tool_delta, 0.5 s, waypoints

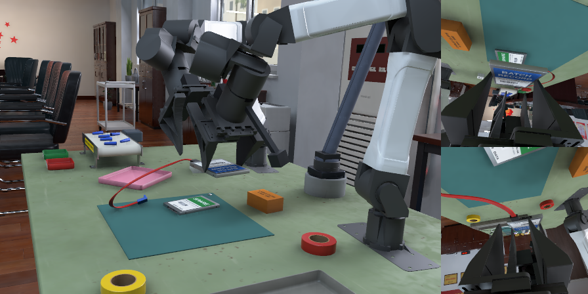R -53 169 831, 35 75 -56, 86 -2 51, 45. L 12 182 757, -30 80 53, -87 0 -50, 69. Camera 309, 1 19 98, 100 -4 0

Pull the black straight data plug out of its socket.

R503499519 L500500500500500500490
